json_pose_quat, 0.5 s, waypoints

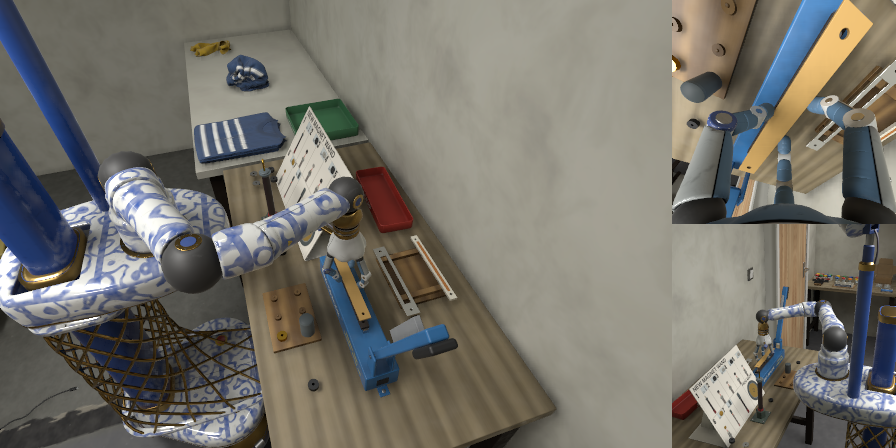R 487 -193 876, 1 -3 -100, 100 0 1, 49, tips 0 -21 147, 32 19 147, -33 20 148. Base. Camera 295 -780 1642, 20 70 -69, 96 -29 -2
{"arm": {"position": [0.487, -0.193, 0.876], "rotation": [0.012, 0.708, 0.706, -0.008], "gripper": 0.049, "thumb": [0.000, -0.021, 0.147], "index": [0.032, 0.019, 0.147], "middle": [-0.033, 0.020, 0.148]}, "base": [0.000, 0.000, 0.000]}

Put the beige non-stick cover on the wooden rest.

{"arm": {"position": [0.527, -0.192, 0.917], "rotation": [0.010, 0.708, 0.706, -0.009], "gripper": 0.034, "thumb": [0.000, -0.017, 0.145], "index": [0.030, 0.017, 0.147], "middle": [-0.031, 0.017, 0.148]}, "base": [0.002, -0.002, 0.000]}
